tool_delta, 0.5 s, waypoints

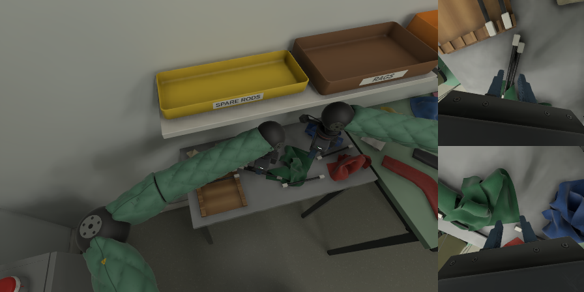R 345 700 403, 0 100 0, 47 0 88, 36. L 135 706 339, 0 100 0, 31 0 95, 31. Base. Camera 748, -2 85 52, 100 3 0

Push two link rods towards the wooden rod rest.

R500500500 L497503527 B500500500
